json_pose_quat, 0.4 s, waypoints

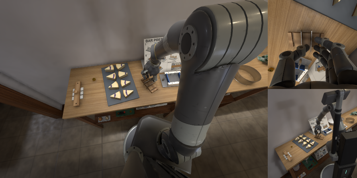R 480 218 90, 5 7 -100, 59 80 8, 12, tips 0 -21 175, 30 14 178, 0 14 178, -30 14 178. Base. Camera 1 179 755, 44 16 -88, 34 -94 0
{"arm": {"position": [0.480, 0.218, 0.090], "rotation": [0.012, 0.313, 0.949, 0.039], "gripper": 0.012, "thumb": [0.000, -0.021, 0.175], "index": [0.030, 0.014, 0.178], "middle": [0.000, 0.014, 0.178], "ring": [-0.030, 0.014, 0.178]}, "base": [0.000, 0.000, 0.000]}

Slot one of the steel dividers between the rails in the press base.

{"arm": {"position": [0.481, 0.219, 0.072], "rotation": [0.011, 0.313, 0.949, 0.033], "gripper": 0.001, "thumb": [0.000, -0.013, 0.173], "index": [0.030, 0.011, 0.177], "middle": [0.000, 0.011, 0.177], "ring": [-0.030, 0.012, 0.177]}}
